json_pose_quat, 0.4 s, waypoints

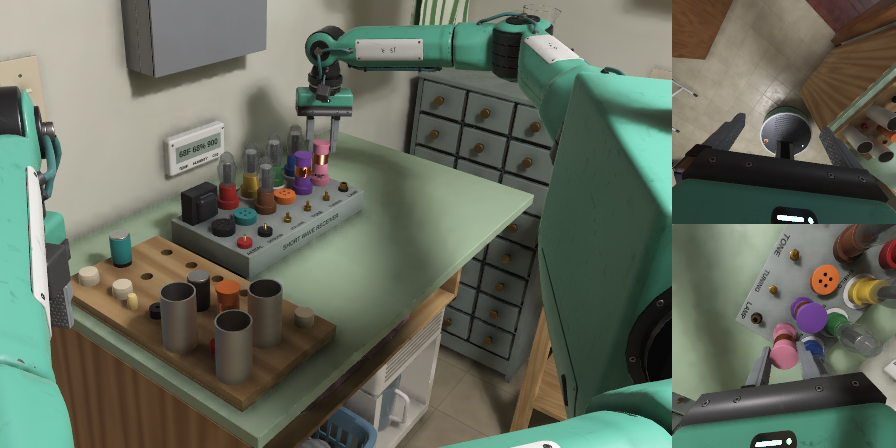R 491 -734 1034, 0 1 -100, 96 29 0, 36. L 622 135 1165, 0 0 -100, 0 -100 0, 110. Base. Camera 310 555 1572, 9 -87 -49, -99 -14 6
{"right": {"position": [0.491, -0.734, 1.034], "rotation": [0.003, -0.596, -0.803, -0.003], "gripper": 0.036}, "left": {"position": [0.622, 0.135, 1.165], "rotation": [0.001, -1.000, 0.000, 0.001], "gripper": 0.110}, "base": [0.000, 0.000, 0.000]}

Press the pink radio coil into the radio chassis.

{"right": {"position": [0.491, -0.734, 1.021], "rotation": [0.002, -0.593, -0.805, -0.001], "gripper": 0.000}, "left": {"rotation": [0.000, -1.000, 0.000, 0.000]}}
